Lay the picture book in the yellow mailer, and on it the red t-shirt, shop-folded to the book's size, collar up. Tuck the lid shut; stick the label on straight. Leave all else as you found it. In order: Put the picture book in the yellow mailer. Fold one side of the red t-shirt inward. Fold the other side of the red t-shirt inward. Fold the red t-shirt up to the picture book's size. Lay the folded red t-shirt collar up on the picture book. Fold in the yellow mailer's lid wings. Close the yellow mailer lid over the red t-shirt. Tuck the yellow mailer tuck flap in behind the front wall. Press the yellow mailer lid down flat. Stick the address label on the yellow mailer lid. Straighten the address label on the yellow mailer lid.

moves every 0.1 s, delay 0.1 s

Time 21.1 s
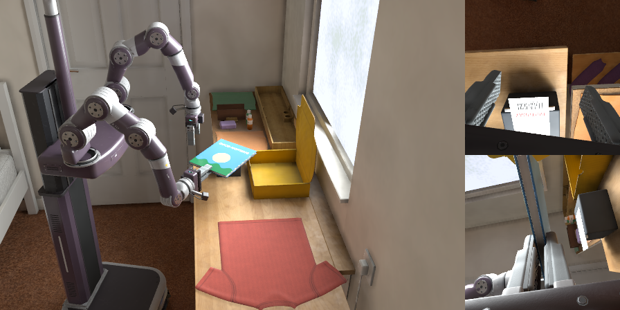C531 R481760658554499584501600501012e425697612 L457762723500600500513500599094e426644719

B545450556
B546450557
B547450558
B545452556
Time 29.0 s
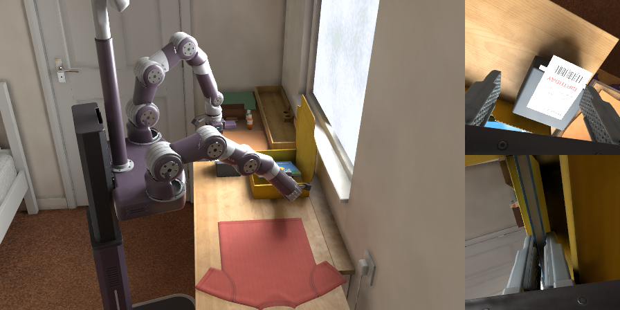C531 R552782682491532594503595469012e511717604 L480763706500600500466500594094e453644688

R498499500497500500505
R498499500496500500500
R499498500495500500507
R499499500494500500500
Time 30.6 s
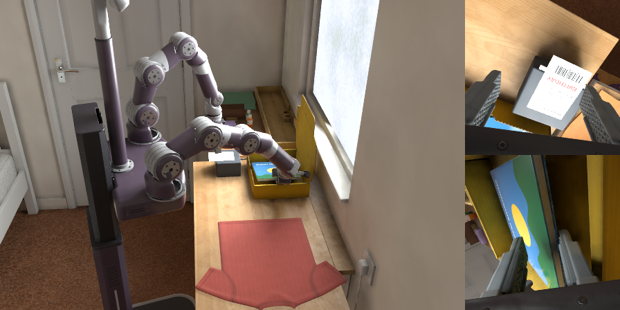C531 R552784683493568573506573432043e510701612 L480763706500600500466500594094e453644688

R499502498491500499500
R499502498491499499500
R499503497491499499500
R499503497491500499500
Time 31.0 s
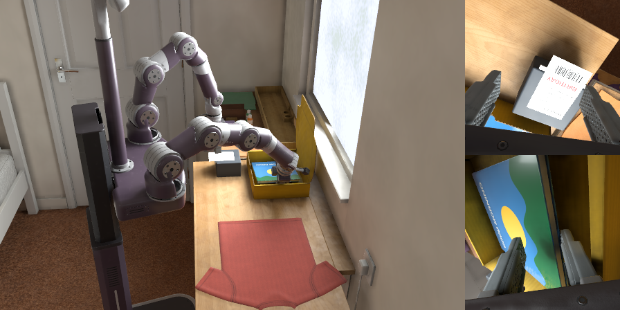C531 R552786682494578563507563423043e510698615 L480763706500600500466500594094e453644688

R499504497491500499500
R499504497491500500500
R499504497491500500500
R499504496492500499500
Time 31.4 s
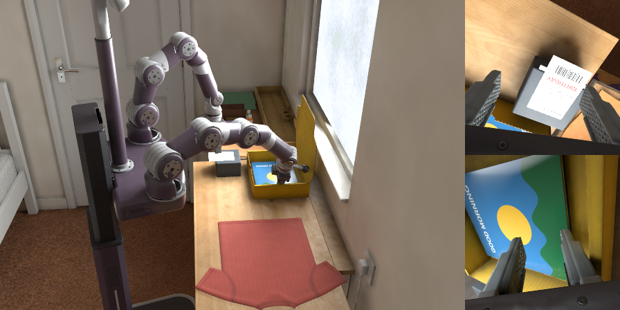C531 R552788682495585552508552415043e509698618 L480763706500600500466500594094e453643688

R499502495492500499500
R499498495494500499500
R499494495497500499500
R500492495499500500500
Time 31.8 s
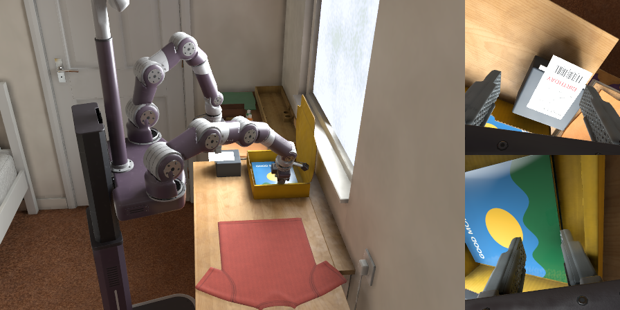C531 R552788680496590543508544410043e509697620 L480763706500600500466500594094e453644688

R500492495
R499493496
R499495497
R500496498
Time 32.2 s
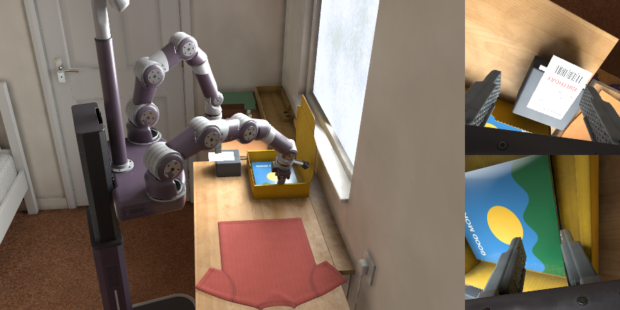C531 R552786679496590543508543410043e509694620 L480763706500600500466500594094e453644688

R499497498
hold
hold
hold
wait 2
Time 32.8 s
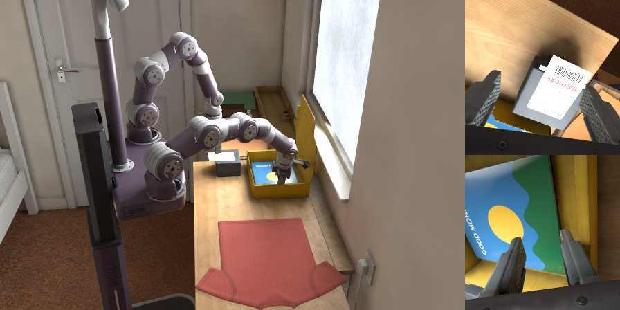C531 R553785678496590543508543410043e509693620 L480763706500600500466500594094e453644688

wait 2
R499500503500500500493
R498500507500500500474
R497499511
R497499514500500500493
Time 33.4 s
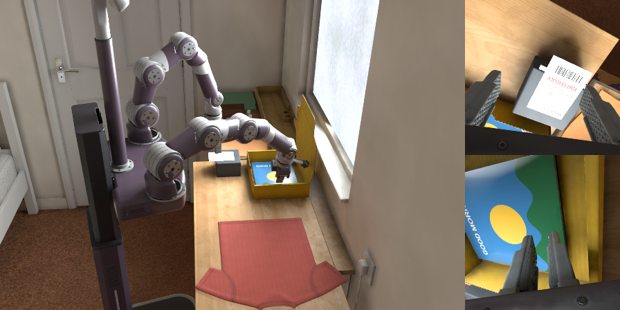C531 R552785681496590543508543410017e509694621 L480763706500600500466500594094e453644688

R497502514
R497505512500500499497
R497511510
R497516508501500500495
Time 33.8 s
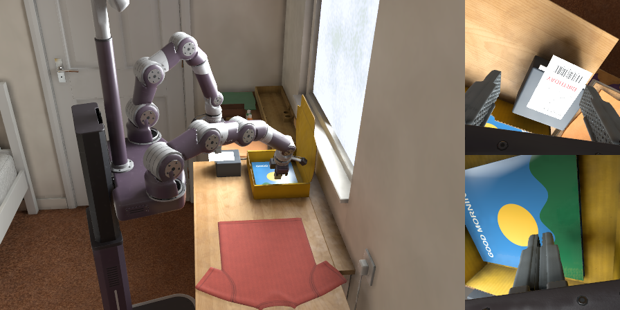C531 R551787687496590542508543410004e507699624 L480763706500600500466500594094e453644688

R498514505
R498510501
R498505499
hold
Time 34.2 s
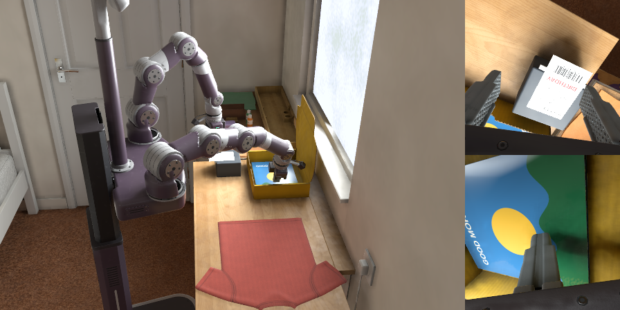C531 R550793689495590543508543410000e507707625 L480763706500600500466500594094e453643688

hold
hold
R500499499
R500500499
R499502499
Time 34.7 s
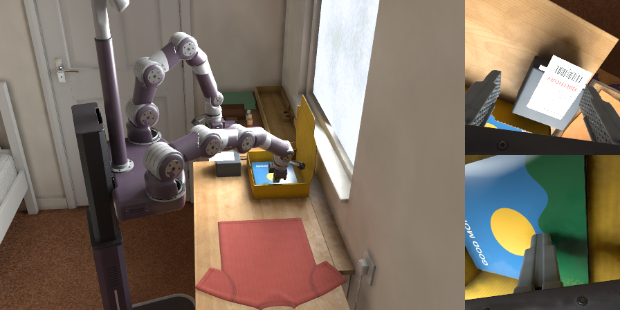C531 R550793689496590543508543410000e507707625 L480763706500600500466500594094e453644688

R499502499
R499501499
R499502499
R499502499
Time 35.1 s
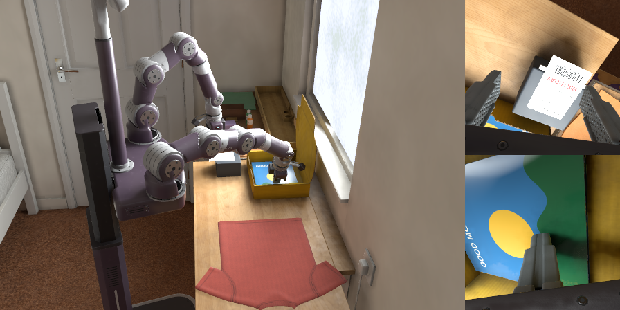C531 R550795689496590543508543410000e506709625 L480763706500600500466500594094e453644688

R499499499
hold
hold
hold
hold
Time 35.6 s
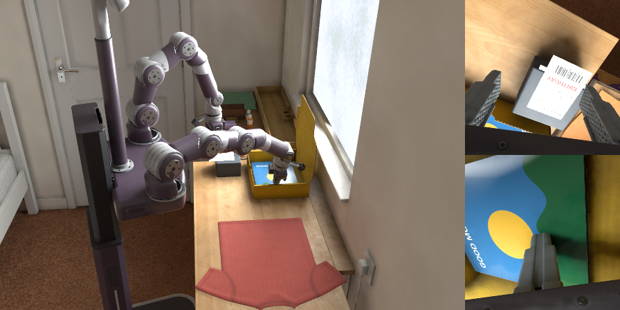C531 R550795689496590543508543410000e506709625 L480763706500600500466500594094e453644689

hold
R499499498
hold
R499500498
R499501499
hold
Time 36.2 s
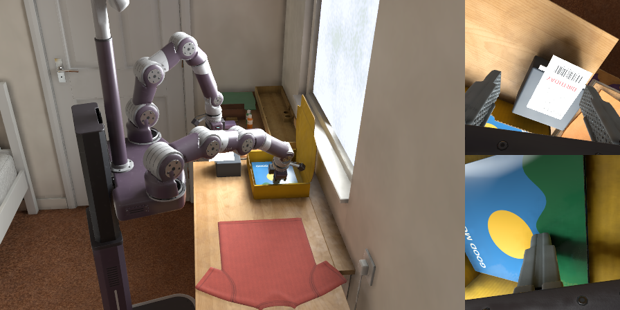C531 R550795689496590543508543410000e506709625 L480763706500600500466500594094e453644688

R499501498
R499501497
R499501495
R499501493
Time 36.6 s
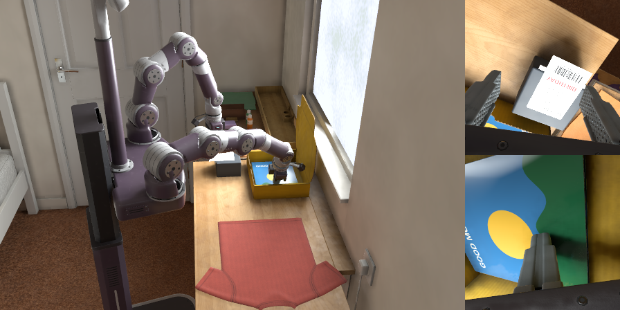C531 R550795689496590543508544410000e506709625 L480763706500600500466500594094e453644689

R499501491
R499501491
R499501491
R499501492
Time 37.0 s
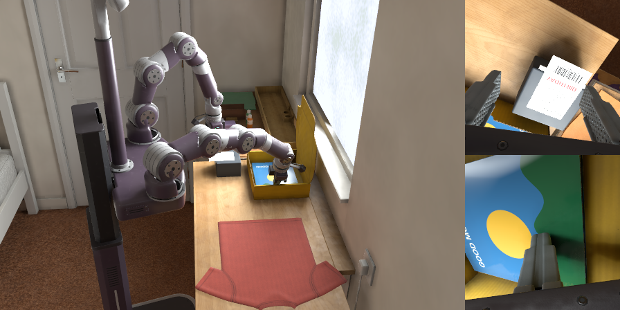C531 R550795687496590544509544411000e507707624 L480763706500600500466500594094e453644689

R499501493
R499501494
hold
hold
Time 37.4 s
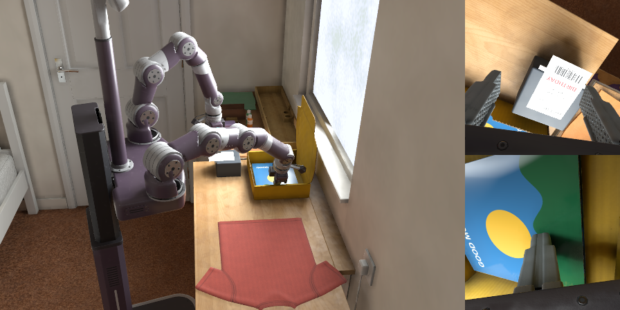C531 R551795685496590544509544410000e508706623 L480763706500600500466500594094e453644688

hold
R499501497
R499501496
R499501494
R499501493
R499502493
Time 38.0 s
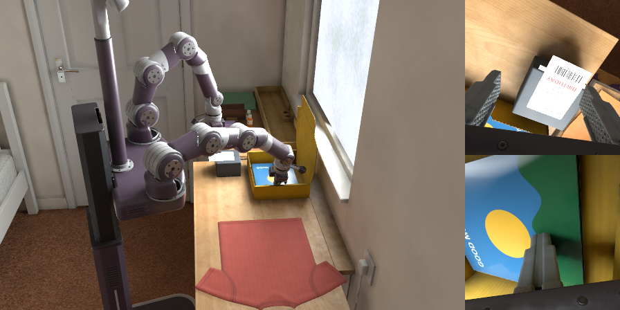C531 R551795684496590543509544410000e508705623 L480763706500600500466500594094e453644688

R499501494
R499501495
R499501496
hold
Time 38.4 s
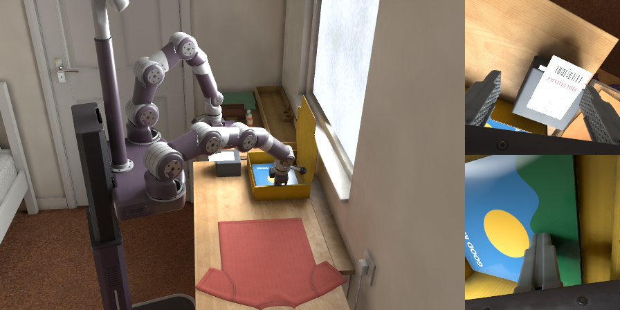C531 R551795683496590543509544410000e508704622 L480763706500600500466500594094e453644689

hold
R499499498 L500498499500501500500
R499496498499500500510 L500498499500502500497
R499491498499500500507 L499497500500505500500
R499485498500500500508 L499495501500507500497
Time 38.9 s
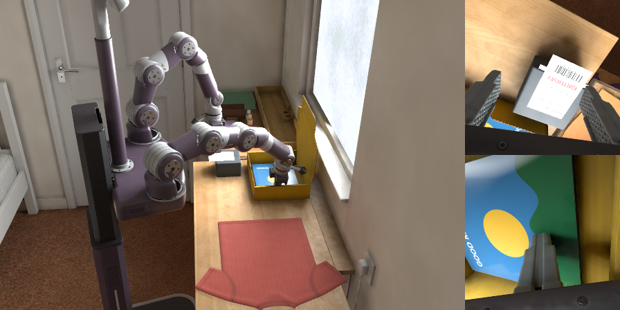C531 R551795683496590543508543410003e508703622 L480762706500600500467500594091e453643688

R498480498 L499493501500509500500
R498476498500500500508 L499492502500511500496
R498472497 L500491503501514500500
R497470496500500500505 L500490504501516500495
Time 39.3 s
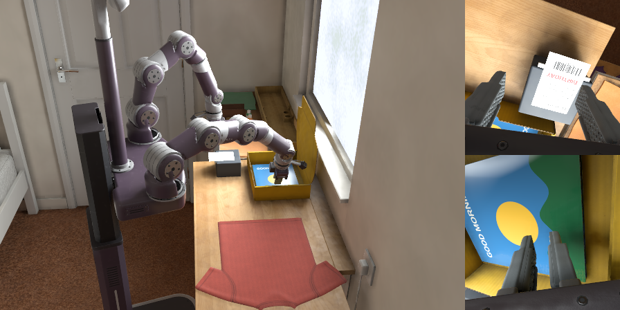C531 R551787682496590543508543410019e508695622 L480760707499600499481501598084e452642688

R496469494501500500500 L500490504500517500500
R495468492502500500505 L500490504500518500495
R493468489502500501500 L500489503500518500500
R490468485502500501505 L500489503500518500495
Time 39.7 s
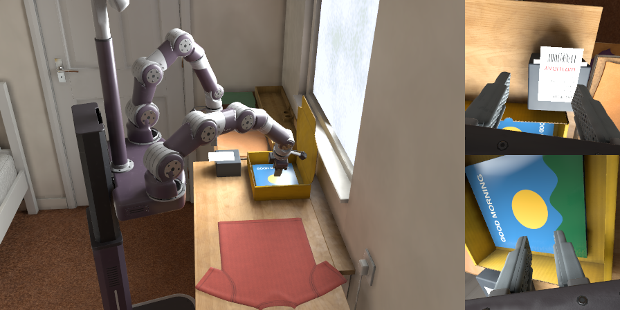C531 R549774680497590544508544411029e506682619 L480756710499600500507500600074e450640688

R487468482503500501500 L500489504500518500500
R486470479503500501505 L500489504500518499496
R485474478503499501500 L500489504501517500500
R486476477503500500500 L500489504501517500495
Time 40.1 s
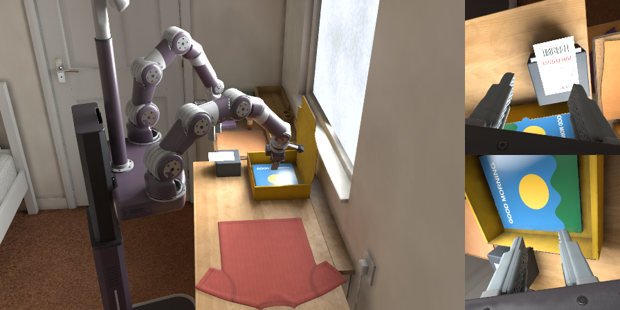C531 R544760672496588548507548413039e502667613 L480751712500600499534501594065e447638687

R487479477502502500500 L500489504500518500500
R487482477502504501500 L500490504500518500495
R487484476502507501500 L500490504500517500500
R488485474502509500500 L500489504500517500495
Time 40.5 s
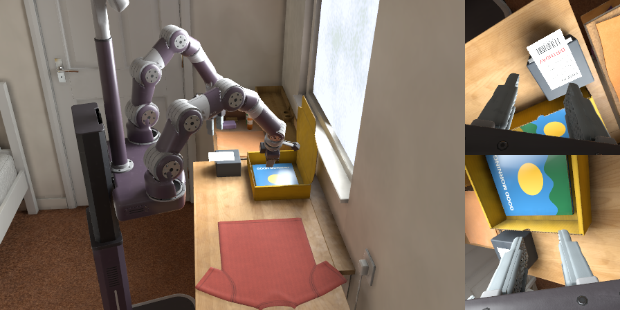C531 R539751662498586551505552414039e496655605 L481747714500600500559500581055e446636687

R488485472502509500500 L499489504501518500500
R488486472502509500500 L499489504501518500496
R488488471502509500500 L500490504500518500500
R488491471502509500500 L500490504500517500497
